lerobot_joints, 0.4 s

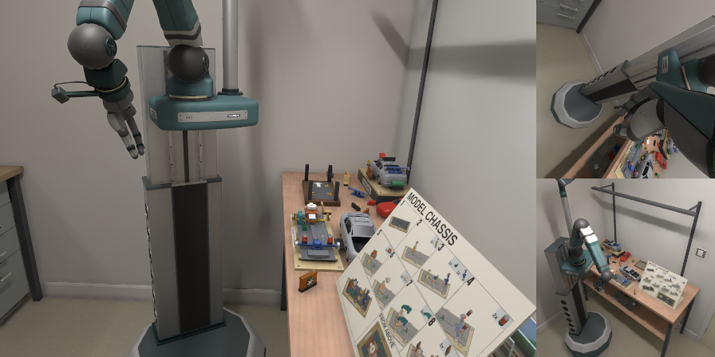R joints 36 27 114 73 151, 338 -196 333, 16 24 -96, -97 22 -11, 16, tips 15 31 125, 22 63 125, 4 62 125. Torso joints 835. Base. Camera 1163 -270 539, -85 42 -32, 43 90 3
{"j1.pos": 35.6, "j2.pos": 27.5, "j3.pos": 113.9, "j4.pos": 72.6, "j5.pos": 151.0, "grip.pos": 17, "thumb_x.pos": 15.0, "thumb_y.pos": 31.4, "thumb_z.pos": 124.6, "index_x.pos": 21.5, "index_y.pos": 62.5, "index_z.pos": 125.1, "middle_x.pos": 4.2, "middle_y.pos": 62.3, "middle_z.pos": 125.2, "t1.pos": 834.8, "forward.pos": 0.0, "left.pos": 0.0, "turn_left.pos": 0.0}

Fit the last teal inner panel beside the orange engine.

{"j1.pos": 35.7, "j2.pos": 27.4, "j3.pos": 114.0, "j4.pos": 72.6, "j5.pos": 150.9, "grip.pos": 17, "thumb_x.pos": 15.0, "thumb_y.pos": 31.4, "thumb_z.pos": 124.6, "index_x.pos": 21.5, "index_y.pos": 62.6, "index_z.pos": 125.1, "middle_x.pos": 4.1, "middle_y.pos": 62.3, "middle_z.pos": 125.2, "t1.pos": 834.8, "forward.pos": 107.9, "left.pos": -0.2, "turn_left.pos": -0.2}
